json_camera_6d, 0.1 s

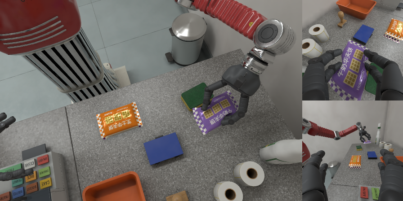R -336 110 502, 88 -44 18, 48 84 -27, 126, tips 18 -74 147, 18 74 147, -18 74 147, -18 -74 147. L 190 34 593, -43 77 46, -75 -59 30, 50, tips 18 33 147, 18 -33 147, -18 -33 146, -18 33 147. Camera 684, -8 -37 -93
{"right": {"position": [-0.336, 0.110, 0.502], "rotation": [0.030, -0.321, -0.946, 0.476, 0.837, -0.269], "gripper": 0.126, "thumb": [0.018, -0.074, 0.147], "index": [0.018, 0.074, 0.147], "middle": [-0.018, 0.074, 0.147], "ring": [-0.018, -0.074, 0.147]}, "left": {"position": [0.190, 0.034, 0.593], "rotation": [-0.509, 0.216, -0.833, -0.746, -0.594, 0.301], "gripper": 0.050, "thumb": [0.018, 0.033, 0.147], "index": [0.018, -0.033, 0.147], "middle": [-0.018, -0.033, 0.146], "ring": [-0.018, 0.033, 0.147]}}

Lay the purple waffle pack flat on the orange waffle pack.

{"right": {"position": [-0.336, 0.110, 0.502], "rotation": [0.030, -0.322, -0.946, 0.475, 0.837, -0.270], "gripper": 0.126, "thumb": [0.018, -0.074, 0.147], "index": [0.018, 0.074, 0.147], "middle": [-0.018, 0.074, 0.147], "ring": [-0.018, -0.074, 0.147]}, "left": {"position": [0.136, 0.031, 0.586], "rotation": [-0.530, 0.206, -0.822, -0.718, -0.626, 0.305], "gripper": 0.050, "thumb": [0.018, 0.033, 0.147], "index": [0.018, -0.033, 0.147], "middle": [-0.018, -0.032, 0.146], "ring": [-0.018, 0.032, 0.146]}}
